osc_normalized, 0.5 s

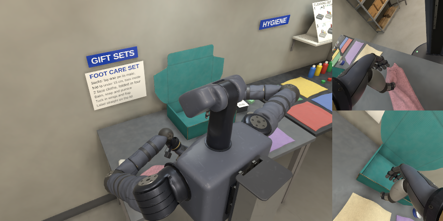R 484 -394 987, 0 0 -100, 98 -22 0, 46, tips 15 16 124, 21 78 126, 4 78 125, -13 78 122, -27 80 109. L 319 -117 869, 1 3 -100, 68 73 3, 52, tips 14 -13 124, 21 -80 125, 4 -80 125, -13 -81 122, -28 -82 110. Base. Camera -282 430 1809, 66 -48 -58, -61 -79 -3

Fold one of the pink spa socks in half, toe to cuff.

[0.000, -0.028, 0.000, 0.000, 0.000, 0.000, 0.03, 0.000, 0.000, 0.000, 0.000, 0.000, 0.000, 0.000, 0.000, 0.000, 0.000, 0.000, 0.000, 0.000, 0.000, 0.000, -0.047, -0.078, -0.072, 0.004, -0.002, -0.112, -0.08, 0.000, 0.000, 0.000, 0.000, 0.000, 0.000, 0.000, 0.000, 0.000, 0.000, 0.000, 0.000, 0.000, 0.000, 0.000, 0.000, 0.000, 0.000]
